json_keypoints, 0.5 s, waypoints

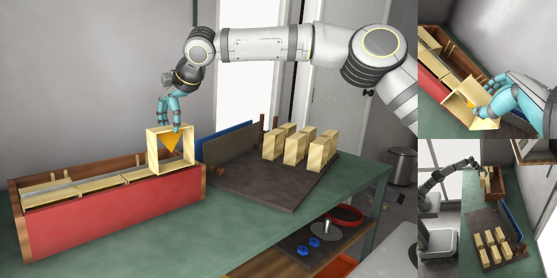R 615 215 251, 0 0 -100, 100 -1 0, 38, tips 13 14 105, 20 65 106, 5 64 105. Base. Camera 38 558 428, 74 -60 -30, -62 -78 2
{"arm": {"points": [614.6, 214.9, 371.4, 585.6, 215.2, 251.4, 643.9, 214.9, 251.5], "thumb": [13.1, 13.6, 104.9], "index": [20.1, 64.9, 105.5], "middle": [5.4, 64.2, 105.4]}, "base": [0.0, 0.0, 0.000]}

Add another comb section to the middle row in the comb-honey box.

{"arm": {"points": [616.2, 217.4, 370.2, 594.3, 217.5, 250.2, 638.2, 217.2, 250.2], "thumb": [13.1, 20.5, 104.3], "index": [20.0, 62.9, 105.0], "middle": [5.4, 59.7, 104.5]}, "base": [77.7, 103.5, 0.002]}
